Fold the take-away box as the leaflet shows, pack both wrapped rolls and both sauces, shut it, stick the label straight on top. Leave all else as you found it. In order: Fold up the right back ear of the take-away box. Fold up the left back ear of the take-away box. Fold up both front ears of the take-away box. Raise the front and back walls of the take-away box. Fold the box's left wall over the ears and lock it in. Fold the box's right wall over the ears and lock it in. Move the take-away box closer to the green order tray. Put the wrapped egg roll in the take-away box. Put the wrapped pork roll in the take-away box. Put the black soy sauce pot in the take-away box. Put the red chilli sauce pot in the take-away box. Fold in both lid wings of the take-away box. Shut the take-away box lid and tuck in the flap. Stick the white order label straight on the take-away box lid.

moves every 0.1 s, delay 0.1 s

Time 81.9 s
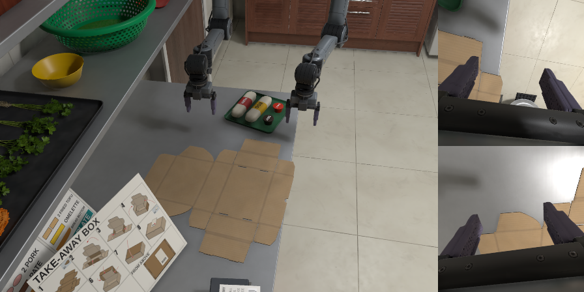C542 R464756585500600500598500479094e485709673 L563759567500600500598500479094e603709648

hold
B501501498
B502505492
B504511483
B507516474
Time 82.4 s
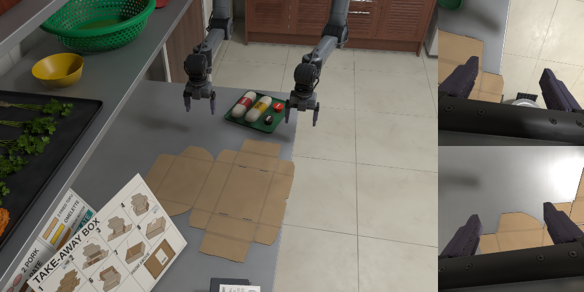C542 R464756586500600500597500477094e487709673 L562759565500600500597500477094e604709645

B509521466
B512525459
B514529452
B516534445
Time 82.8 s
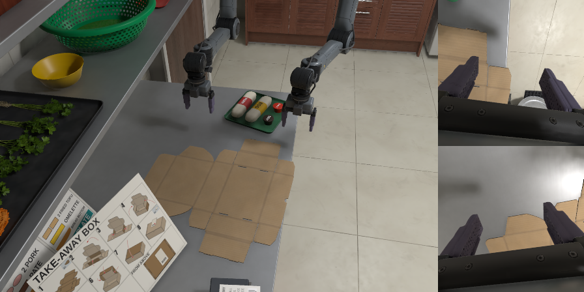C542 R462756590500600500594500465094e495709674 L556759557500600500594500465094e608709631

B517537440
B519540434
B521543429
B522545426
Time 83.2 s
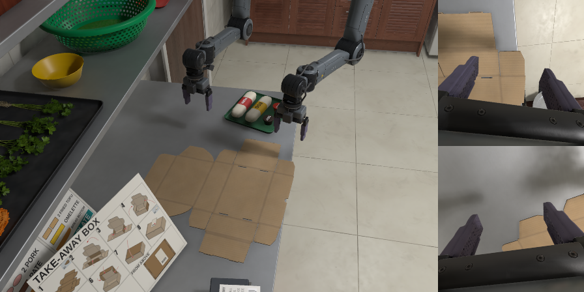C542 R460756597500600500585500447094e510709672 L546759546500600500585500447094e612709608

B523546423
B524547421
B524548420
B524549420
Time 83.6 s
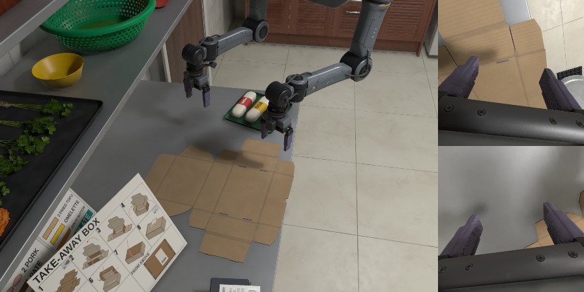C542 R460756605500600500569500428094e526709667 L531759535500600500569500428094e610709580

B524549420
B524547421
B523546424
B522544427
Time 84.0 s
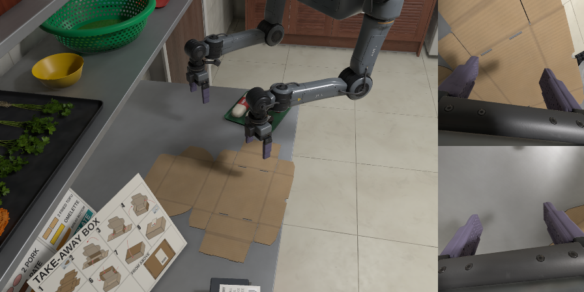C542 R462756614500600500550500413094e541709657 L514759528500600500550500413094e601709552

B520541431
B519538436
B517536442
B515532448
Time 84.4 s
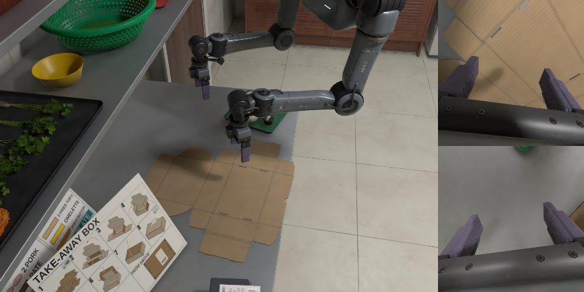C542 R465756620500600500531500405094e551709647 L499759526500600500531500405094e589709532

B513527455
B510523462
B508519469
B506514477
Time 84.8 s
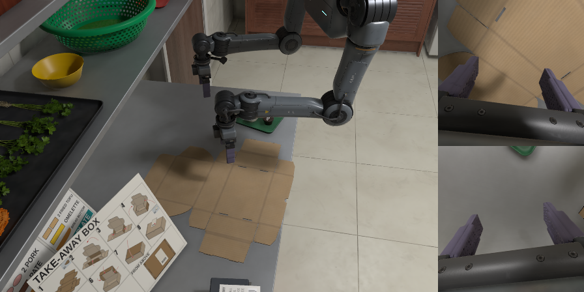C542 R467756624500600500519500402094e556709640 L489759526500600500519500402094e580709521

B504509486
hold
hold
hold
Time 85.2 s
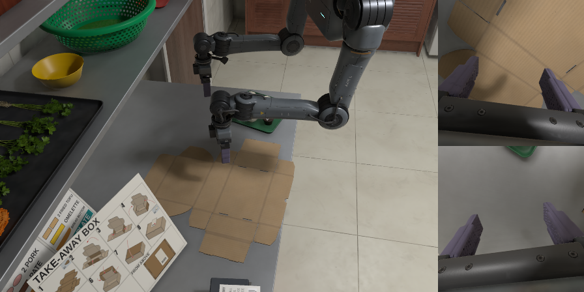C542 R468756624500600500517500401094e557709638 L487759526500600500517500401094e577709519

hold
hold
hold
R500505500e500505500 L500505500e500505500
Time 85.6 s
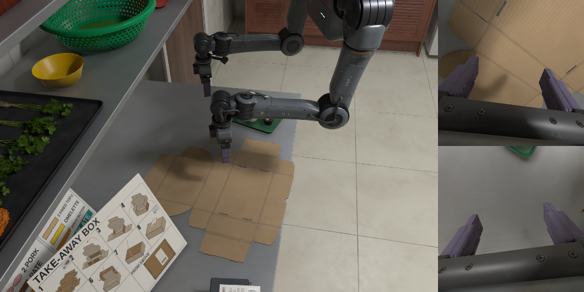C542 R468756624500600500517500401094e557709638 L487759527500600500517500401094e578709519

R500513500e500513500 L500513500e500513500
R501519500e500519500 L501519500e500519500
R500520500e500521500 L500520500e500521500
R500517500e500518500 L500517500e500518500
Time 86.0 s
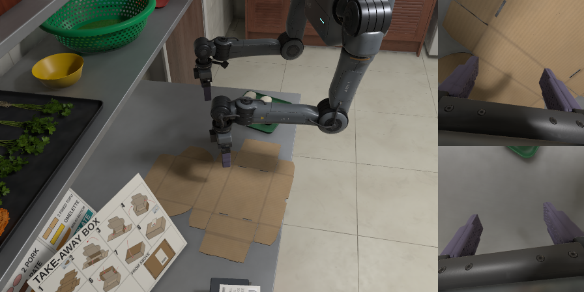C542 R468763624500600500517500401094e557716638 L488766527500600500517500401094e578716519

R500509500e500511500 L500509500e500511500
R500503500
hold
hold
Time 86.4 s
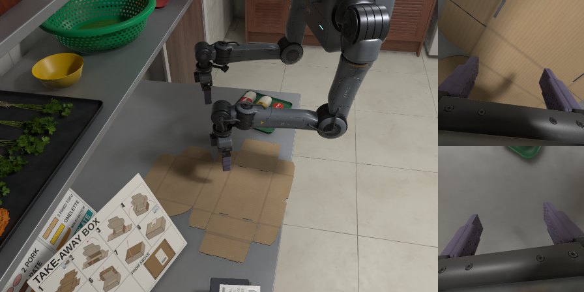C542 R468766624500600500517500401094e557719638 L488769527500600500517500401094e578719519

L500501500
R500500500500500500460
R502500496500501500460 L499500498
R505501490500502500460 L497500494500501501500
R511503481500504500500 L496501487500502502500
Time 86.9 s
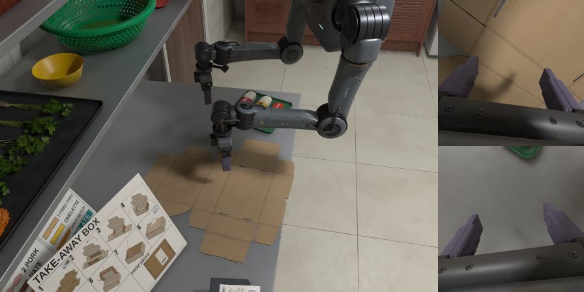C542 R468766623500600500516500401094e557719638 L487769526500600500517500401094e577719519

R516504472500507500460 L494502482500503503500
R520505465500509500460 L493503478499503504500
R521505462500509500460 L491503476499503504500
R521505461500509500460 L491502475499504504500
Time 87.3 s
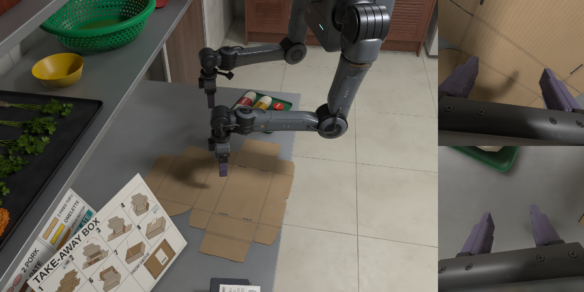C542 R475767610500600500505500400054e561720639 L484770518495600500513500401094e577719518

R521505461500509500460 L491502475500504505500
R522505461499509500460 L492503475500504505500
R522505461499509500469 L492503476499504504500
R522505461500509499500 L491502476499503504500
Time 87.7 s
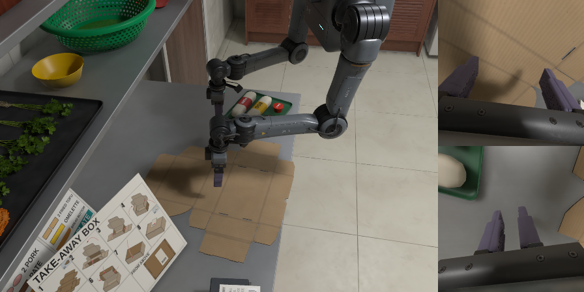C542 R484770592500600500491500400014e562720638 L480771507488599500506501400094e576719518

R521505461500509500500 L490502475499503504500
R520504462499509500500 L491502476499504504500
R520504464499509500500 L492502477500504504500
R516503470500507500500 L494502482500503503500
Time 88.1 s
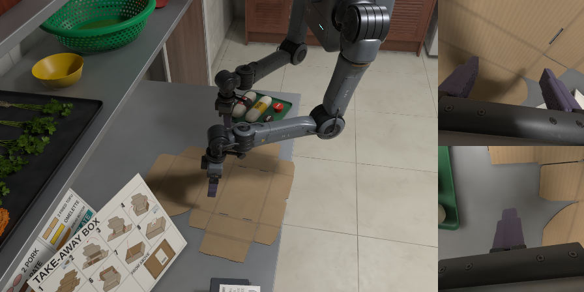C542 R493772575500600500477500403000e559719634 L475772496482598500500500400094e572718518

R511503480500505500500 L496501488499502503500
R506502489 L497500493
hold
hold
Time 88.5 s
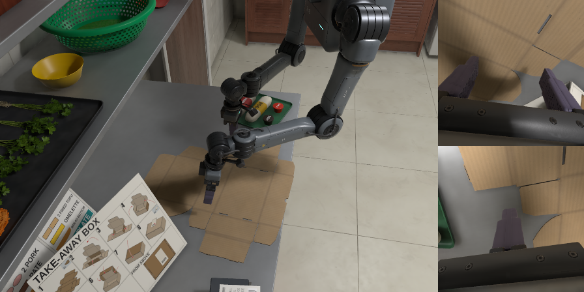C542 R497773567500600500471500404000e558719632 L474772491479598500498500400094e572718517

hold
L501501500
R500502500 L501506500
R500505500 L500513500
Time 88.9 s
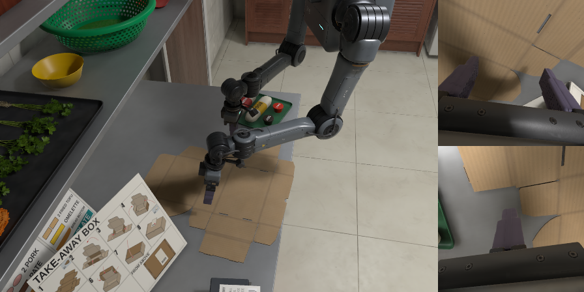C542 R497773567500600500471500404000e559719632 L474773491479598500498500400094e572718517

R500510500 L499521500
R500514500 L500527500
R500516500 L500528500
R501517500 L500526500
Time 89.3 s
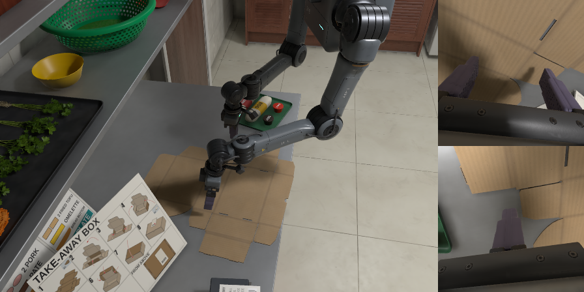C542 R497778567500600500471500404000e560719631 L474783491479598500498500400094e571718515

R500516500 L500520500
R500514500 L500515500
R500511500 L500510500
R499507501 L500512500
